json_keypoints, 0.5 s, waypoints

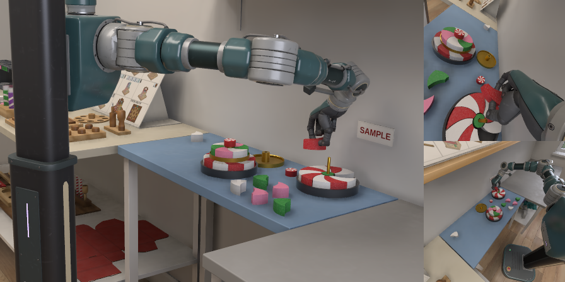R 421 -502 909, -4 4 -100, 71 70 0, 15, tips 17 26 107, 18 66 108, 7 45 63, -10 43 56, -22 42 51. Base. Camera -1097 -1002 1307, 85 46 -24, 48 -87 3
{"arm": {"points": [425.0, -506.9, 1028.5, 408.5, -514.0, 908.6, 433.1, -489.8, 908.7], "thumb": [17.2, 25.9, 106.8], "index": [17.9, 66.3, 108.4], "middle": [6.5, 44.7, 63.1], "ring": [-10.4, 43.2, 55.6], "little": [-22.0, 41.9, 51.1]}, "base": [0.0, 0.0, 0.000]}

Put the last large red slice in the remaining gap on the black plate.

{"arm": {"points": [410.8, -601.7, 997.8, 399.2, -604.3, 878.0, 413.5, -590.3, 878.0], "thumb": [17.2, 32.5, 104.1], "index": [19.2, 57.3, 104.3], "ring": [-10.6, 43.5, 55.3], "little": [-21.2, 41.1, 50.9]}, "base": [-0.4, 0.4, 0.000]}
